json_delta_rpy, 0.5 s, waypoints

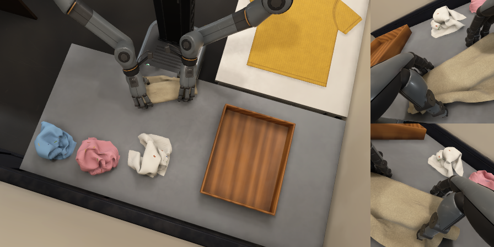R 486 82 21, -7 21 -97, 93 36 1, 87, tips 17 -5 124, 28 97 125, 6 99 125, -17 98 121. L 413 207 17, 12 -18 -98, -90 -43 -3, 92, tips 17 6 123, 29 -102 125, 6 -103 125, -18 -102 121. Base. Camera 787 349 1165, -19 -6 -98, -30 95 0

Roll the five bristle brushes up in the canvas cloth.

{"right": {"position": {"x": 2.7, "y": 1.2, "z": -0.1}, "grip": 0.68, "thumb": {"thumb_x": -0.1, "thumb_y": 6.4, "thumb_z": 0.1}, "index": {"index_x": -2.0, "index_y": -21.2, "index_z": -0.5}, "middle": {"middle_x": 0.0, "middle_y": -7.3, "middle_z": 0.0}, "ring": {"ring_x": 0.6, "ring_y": -5.2, "ring_z": -0.1}}, "left": {"position": {"x": 6.2, "y": 2.3, "z": -0.6}, "rotation": {"roll": -0.2, "pitch": 0.2, "yaw": 0.0}, "grip": 0.76, "thumb": {"thumb_x": 0.0, "thumb_y": -5.8, "thumb_z": 0.2}, "index": {"index_x": -0.6, "index_y": 4.7, "index_z": 0.0}, "middle": {"middle_x": 0.0, "middle_y": 21.9, "middle_z": 0.0}, "ring": {"ring_x": 2.0, "ring_y": 23.6, "ring_z": 0.7}}, "base": {"forward": -0.1, "left": 0.0, "turn_left": 0.0}}
